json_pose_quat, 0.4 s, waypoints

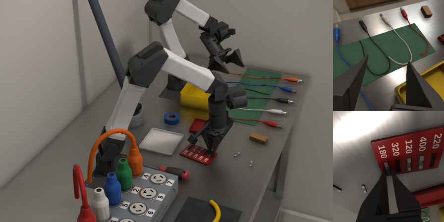R 350 -93 21, 2 17 -99, -98 18 1, 12. L 291 350 113, 71 -39 -59, -53 -85 -8, 75. Camera 787 -1552 1111, -32 79 -52, 92 39 1
{"right": {"position": [0.350, -0.093, 0.021], "rotation": [0.061, -0.638, 0.766, 0.057], "gripper": 0.012}, "left": {"position": [0.291, 0.350, 0.113], "rotation": [0.090, 0.853, -0.263, 0.441], "gripper": 0.075}}

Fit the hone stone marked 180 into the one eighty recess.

{"right": {"position": [0.347, -0.095, 0.046], "rotation": [0.058, -0.638, 0.766, 0.057], "gripper": 0.031}}
